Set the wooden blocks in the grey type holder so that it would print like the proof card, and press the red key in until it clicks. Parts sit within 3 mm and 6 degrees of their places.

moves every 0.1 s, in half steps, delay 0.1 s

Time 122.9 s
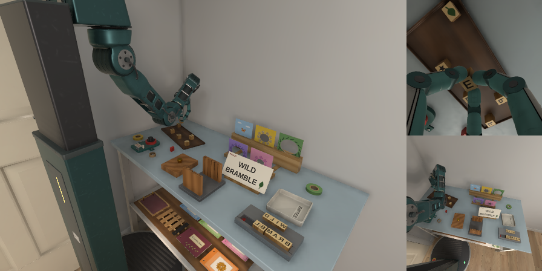C525 R477611541499600508579506439015t500481652i505503651m481511652e458587478

R609478409503552504500
R607478408503548504500
R607478408504544504500
R607480408506540505500
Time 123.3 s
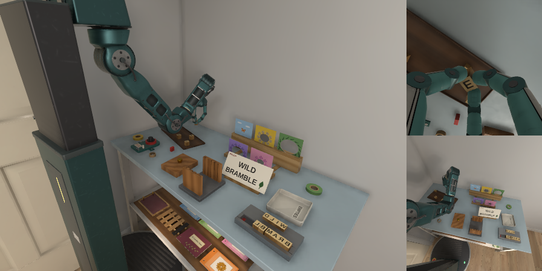C525 R500606521498599511553510416015t500481652i505503651m481511652e467589466

R605482408506536505500
R606480406509530505500
R605478403512524504500
R605478403513518505500
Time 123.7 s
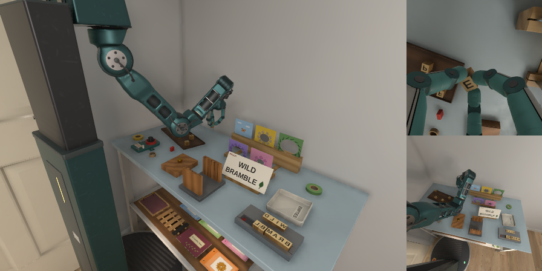C525 R522602502497598519532519407015t500481652i505503651m481511652e478586454

R605480403513512505500
R605484403513506502500
R605488403512502499500
R605494403508498497500
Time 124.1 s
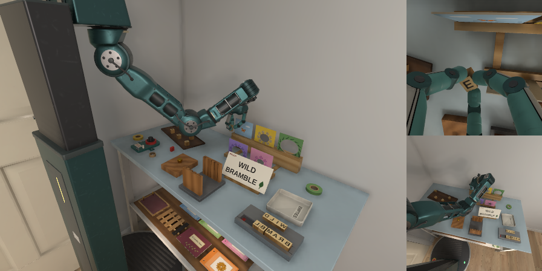C525 R544599482496596529526529408015t500481652i505503651m481511652e491576442

R602500404505494494500
R597502406497488485500
R590500407488480476500
R582496405477470466500
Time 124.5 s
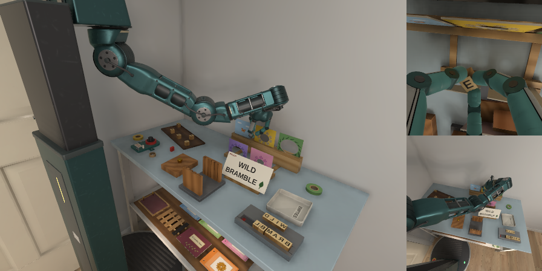C525 R565599461503596528536525410015t500481652i505503651m481511652e505557432

R574492403469460460500
R565490398463450454500
R557492392458442454500
R543504389455436460500
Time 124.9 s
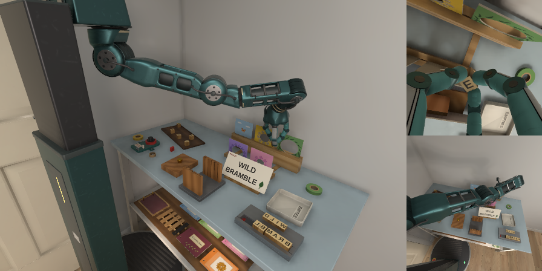C525 R579597439526596509567489427015t500481652i505503651m481511652e510540427

R531512386455430466500
R515520386455426477500
R500522386455426486500
R479530391459424497500
